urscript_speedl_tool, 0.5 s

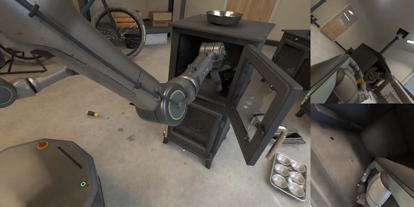R 331 407 696, 40 91 -11, 40 -7 92, 4, tips 22 40 127, 22 68 130, 8 54 83, -12 50 74, -26 48 67. L -149 323 759, 81 0 -59, -58 18 -80, 4, tips 20 -38 129, 22 -67 131, 8 -53 74, -12 -52 66, -26 -50 60. Camera 921, 2 59 81, 100 -3 0

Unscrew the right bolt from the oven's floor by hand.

speedl(in_tool([0.000, 0.000, 0.000, 0.00, 0.00, 0.00]), a=5) # right
rq_move(255) # right
set_thumb([-0.007, 0.010, -0.003]) # right
set_index([0.006, -0.009, -0.005]) # right
set_middle([0.000, 0.000, 0.000]) # right
set_ring([0.000, 0.000, 0.000]) # right
set_little([0.000, 0.000, 0.000]) # right
speedl(in_tool([0.000, 0.000, 0.000, 0.00, 0.00, 0.00]), a=5) # left
rq_move(255) # left
set_thumb([0.000, 0.000, 0.000]) # left
set_index([0.000, 0.000, 0.000]) # left
set_middle([0.000, 0.000, 0.000]) # left
set_ring([0.000, 0.000, 0.000]) # left
set_little([0.000, 0.000, 0.000]) # left
